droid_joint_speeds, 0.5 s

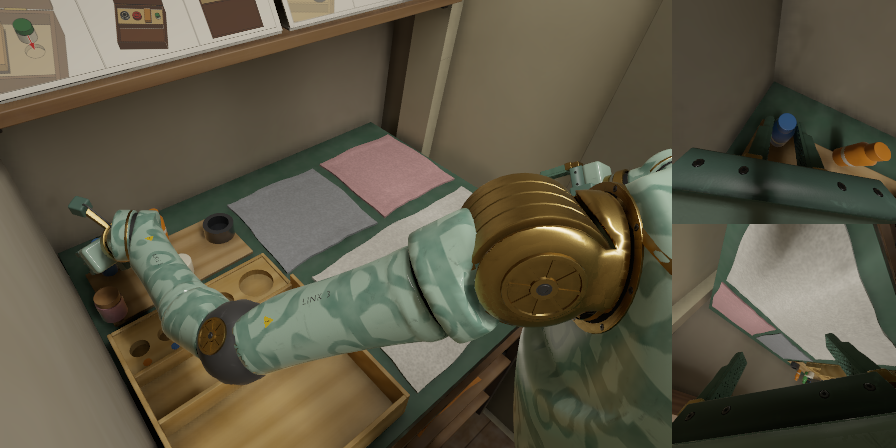R joints 28 3 -37 116 62 -103 -27, 432 63 971, 34 63 -70, -83 -15 -54, 110. L joints -7 52 34 58 40 -43 -140, 299 858 871, 35 68 -65, 89 -46 -1, 29. Torso joints 354. Base. Camera -212 377 1495, 72 6 -69, 12 -99 4

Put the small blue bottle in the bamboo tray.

[0.00, 0.00, 0.00, 0.00, 0.00, 0.00, 0.00, 0.00, -0.17, -0.08, 0.28, 0.41, -0.04, -0.36, 0.28, 0.83, 0.000, 0.000, 0.000, 0.000]
